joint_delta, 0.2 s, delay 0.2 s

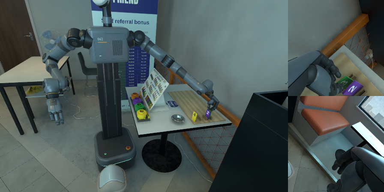R joints -37 47 -3 128 26 -46 18, 374 -369 910, -1 -2 -100, 100 9 -1, 34, tips 17 22 123, 26 72 125, 6 72 124, -13 40 67. L joints 26 53 -28 32 42 -47 65, 485 726 844, -2 -14 -99, -24 -96 14, 12, tips 17 -32 124, 25 -61 125, 6 -61 125, -13 -40 66. Torso joints 788. Base. Camera 1210 -183 1484, -81 34 -48, 37 93 5

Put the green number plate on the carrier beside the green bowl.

R500500500500500500500501t500500500i500500500r500500500 L518484485460495521497488t500493500i500508500m500508500r500500499
